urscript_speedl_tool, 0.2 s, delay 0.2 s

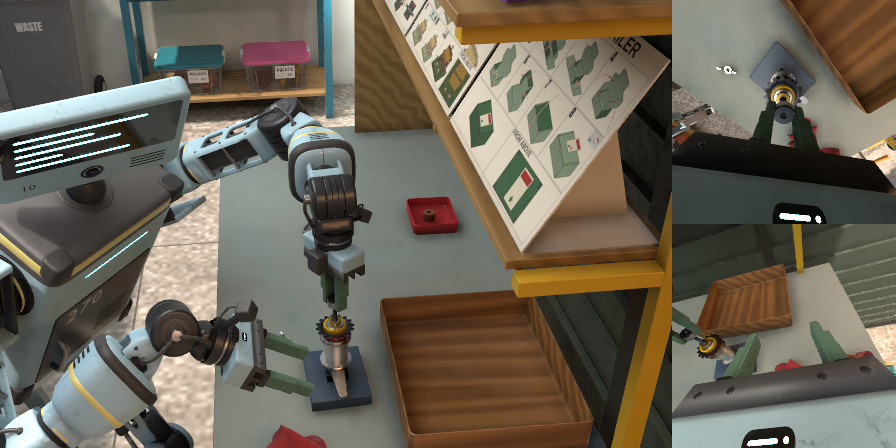R -63 833 920, 86 50 12, 13 1 -99, 70. L -14 866 1135, 1 100 0, 62 -1 -78, 24. Base. Camera 1062, -1 53 85, 100 1 0

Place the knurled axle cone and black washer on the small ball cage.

speedl(in_tool([0.000, 0.000, 0.000, 0.00, 0.00, 0.00]), a=5) # right
rq_move(92) # right
speedl(in_tool([-0.001, -0.005, 0.016, 0.00, 0.00, 0.00]), a=5) # left
rq_move(212) # left
set_base([0.000, 0.000, 0.00])
